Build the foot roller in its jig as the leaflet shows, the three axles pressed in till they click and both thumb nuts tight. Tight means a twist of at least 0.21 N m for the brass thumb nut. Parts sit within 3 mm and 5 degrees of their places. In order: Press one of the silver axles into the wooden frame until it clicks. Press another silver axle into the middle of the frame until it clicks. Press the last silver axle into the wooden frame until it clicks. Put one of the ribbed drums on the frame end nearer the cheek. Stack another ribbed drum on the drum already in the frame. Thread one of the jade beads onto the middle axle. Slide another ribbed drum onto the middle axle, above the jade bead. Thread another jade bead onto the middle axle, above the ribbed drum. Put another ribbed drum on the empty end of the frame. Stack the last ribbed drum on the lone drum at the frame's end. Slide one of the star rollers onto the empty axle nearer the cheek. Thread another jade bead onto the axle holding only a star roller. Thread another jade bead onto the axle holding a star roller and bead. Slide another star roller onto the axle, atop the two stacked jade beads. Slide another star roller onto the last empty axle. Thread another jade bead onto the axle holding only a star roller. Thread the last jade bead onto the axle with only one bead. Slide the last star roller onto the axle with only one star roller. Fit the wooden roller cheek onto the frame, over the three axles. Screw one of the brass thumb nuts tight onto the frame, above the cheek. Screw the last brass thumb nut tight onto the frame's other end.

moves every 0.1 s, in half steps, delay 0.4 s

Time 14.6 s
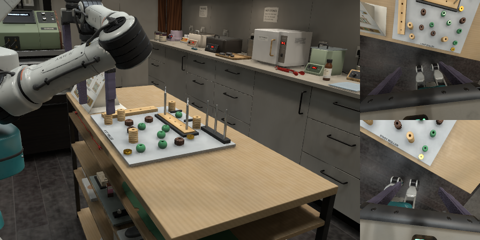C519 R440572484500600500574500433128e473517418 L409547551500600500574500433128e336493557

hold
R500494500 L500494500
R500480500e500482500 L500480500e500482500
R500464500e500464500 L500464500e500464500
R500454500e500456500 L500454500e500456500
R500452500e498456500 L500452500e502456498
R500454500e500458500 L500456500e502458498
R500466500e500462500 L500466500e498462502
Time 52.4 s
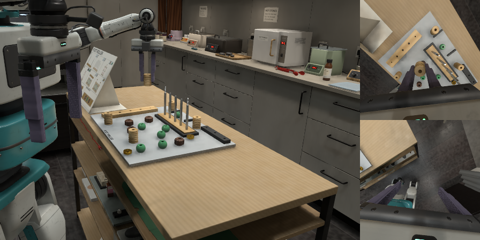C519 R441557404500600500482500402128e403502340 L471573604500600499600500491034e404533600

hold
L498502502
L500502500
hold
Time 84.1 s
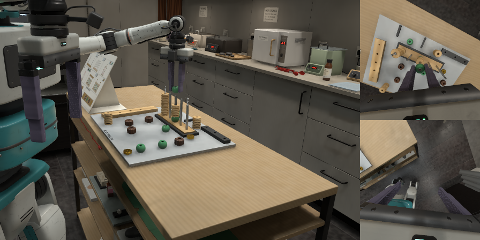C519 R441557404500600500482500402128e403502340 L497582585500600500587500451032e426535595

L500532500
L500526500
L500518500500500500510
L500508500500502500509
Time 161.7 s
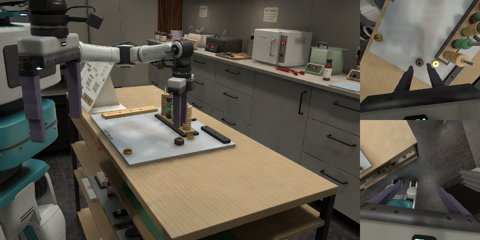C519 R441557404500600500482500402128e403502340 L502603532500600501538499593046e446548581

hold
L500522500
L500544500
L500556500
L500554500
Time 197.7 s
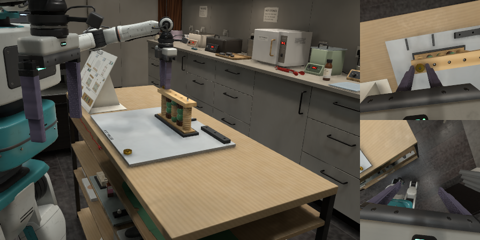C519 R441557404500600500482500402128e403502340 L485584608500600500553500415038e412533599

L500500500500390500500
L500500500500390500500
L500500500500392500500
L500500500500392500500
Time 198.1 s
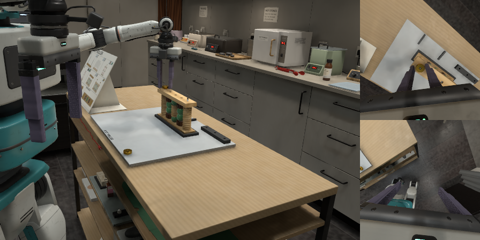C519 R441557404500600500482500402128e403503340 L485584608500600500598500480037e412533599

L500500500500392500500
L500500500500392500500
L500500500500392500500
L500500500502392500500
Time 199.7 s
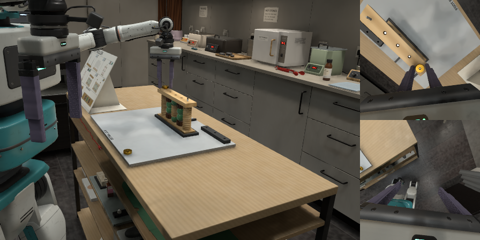C519 R441557404500600500482500402128e403503340 L485584608500600500400500494037e412533599

L500500500500392500500
L500500500500398500463
L498500500500434500500
L498500500500480500500
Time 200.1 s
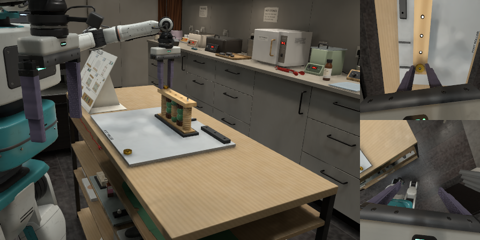C519 R441557404500600500482500402128e403503340 L485584608500600500429500430037e412532599

L500500500500538500500
L500500500500586502500
L500500500500606500500
L500500500500610500500
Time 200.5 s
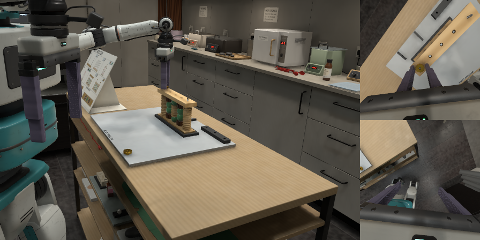C519 R441557404500600500482500402128e403503340 L485584608500600500480500402029e412532599

L500500500500610500500
L500500498500610500500
L500500498500610500500
L500500498500610500500
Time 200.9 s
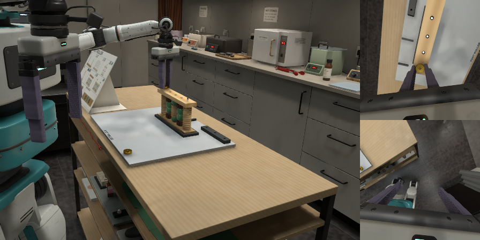C519 R441557404500600500482500402128e403503340 L485584608500600500427500432028e412532599

L500500498500610500500
L500500498500610500500
L500500498500610500500
L500500498500610500500
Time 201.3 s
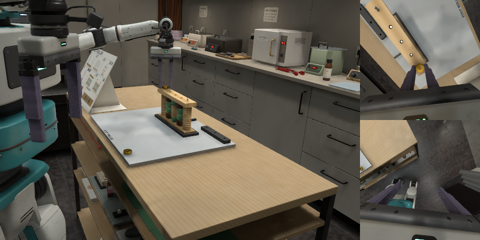C519 R441557404500600500482500402128e403503340 L485584608500600500400500509028e412532599

L498500500500610500500
L498500500500610500500
L498500500500610502500
L498500500500610502500
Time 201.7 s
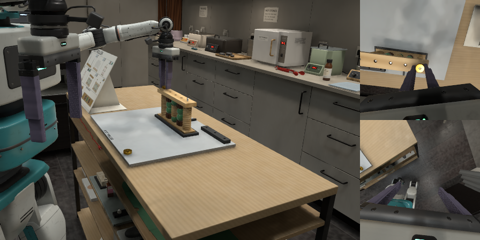C519 R441557404500600500482500402128e403503340 L485584608500600500439500579028e412532599

L498500500500610500500
L498500500500610500500
L498500500500610500500
L498500500500610502500e504508501
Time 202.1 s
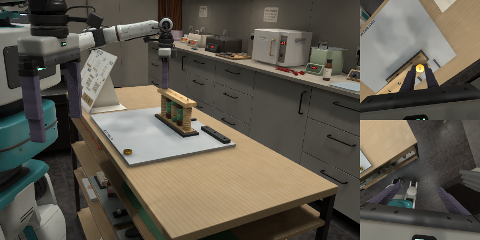C519 R441557404500600500482500402128e403503340 L485584608500600500518500598028e412532599

L498500500500610502500
L498500500500610500500
L498500500500610500500
L500500502500610500500
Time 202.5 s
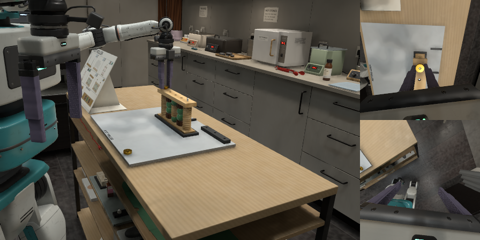C519 R441557404500600500482500402128e403503340 L485584608500600500585500553028e412531599

L500500502500610500500
L500500500500610500500
L500500500500610500500
L500500500500602500500
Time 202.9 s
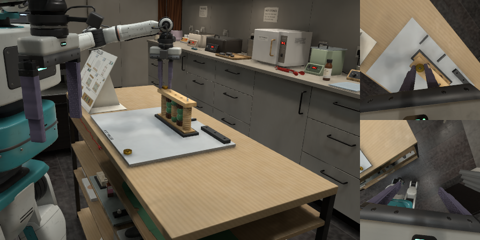C519 R441557404500600500482500402128e403503341 L485584608500600500593500463028e412532599

L500500500500564500500
hold
hold
hold
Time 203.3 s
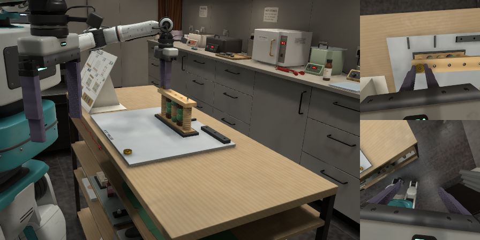C519 R441557404500600500482500402128e403503341 L485584608500600500537500407028e412532599

L500500500500496500510
L500500500500486500509
L500500500500450500500
L500500500500412500500
L500500500500394500500
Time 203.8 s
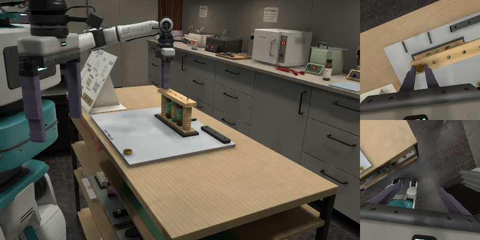C519 R441557404500600500482500402128e403503341 L485584608500600500528500404028e412532599

L500500500500390500500
L500500500500390500500
L500500500500392500500
L500500500500392500500
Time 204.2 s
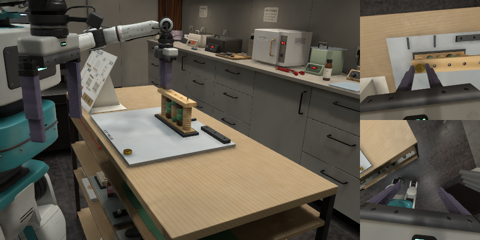C519 R441557404500600500482500402128e403503341 L485584608500600500561500420037e412532599

L500500500500392500500
L500500500502392500500
L500500500502392500500
L500498500500392500500
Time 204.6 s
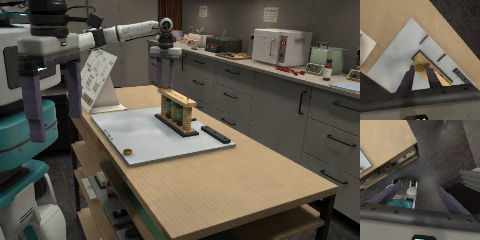C519 R441557404500600500482500402128e403503341 L485584608500600500600500491037e412532599

L500500500500392500500
L500500500500392500500
L502500500500390498500
L500500500500390498500
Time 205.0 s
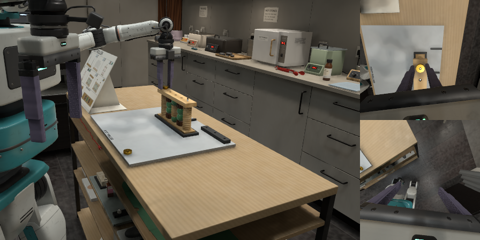C519 R441557404500600500482500402128e403503341 L485584608500600501575500566037e412532599

L500500500500392500500
L500500500500392500500
L500500500500392500500
L500500500500392500500
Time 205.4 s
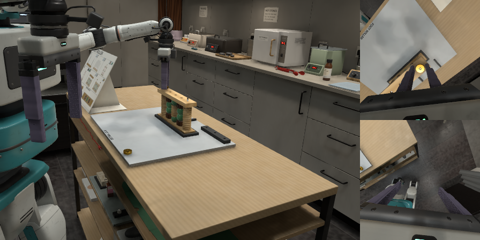C519 R441557404500600500482500402128e403503341 L485584608500600500502500600037e412532599

L500500500500392500500
L500500500500392500500
L500500500500392500500
L500500500500392500500
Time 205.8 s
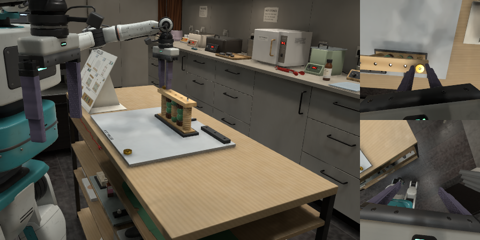C519 R441557404500600500482500402128e403503341 L485584608500600500421500562037e412531599

L500500500500390500500
L500500500500390500500
L500500500500392500500
L500500500500392500500
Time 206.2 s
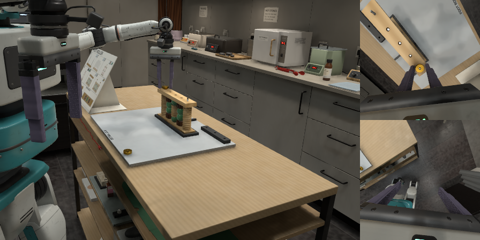C519 R441557404500600500482500402128e403503341 L485584608500600500401500485037e412531599

L500500500498398500463
L500500500498434500500
L500500500500480500500
L500500500500538500500
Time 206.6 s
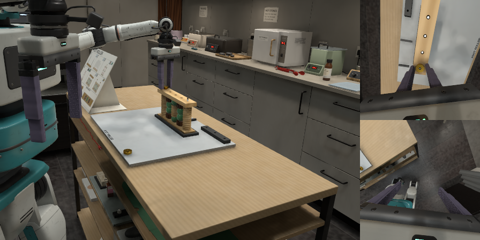C519 R441557404500600500482500402128e403503341 L485584608500600500444501417037e412531599

L500500500500586500500
L500500500500606500500
L500500500500610500500
L500500500500610500500
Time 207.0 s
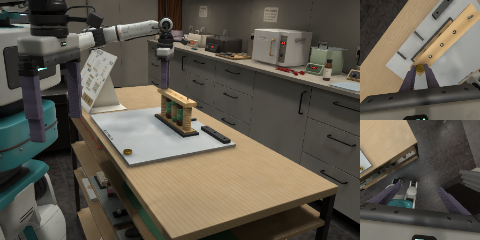C519 R441557404500600500482500402128e403503341 L485584608500600500480500402029e412531599

L500500500500610500500
L500500500500610500500
L500500500500610500500
L500500500500610500500
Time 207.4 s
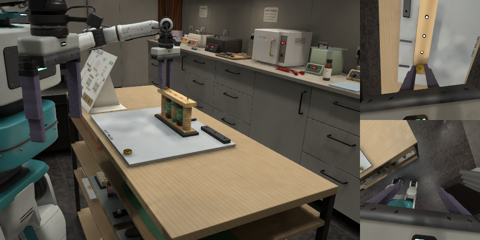C519 R441557404500600500482500402128e403503341 L485584608500600500414500448028e412532599

L500500500500610500500
L500500500500610500500e498502500
L498500500500610500500
L498500500500610500500
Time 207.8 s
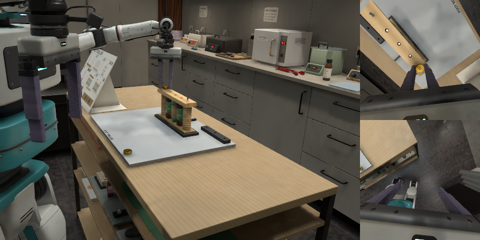C519 R441557404500600500482500402128e403503341 L485584608500600500402500519028e412532599

L500500500500610500500
L500500500500610500500
L498500500500610500500
L498500500500610500500
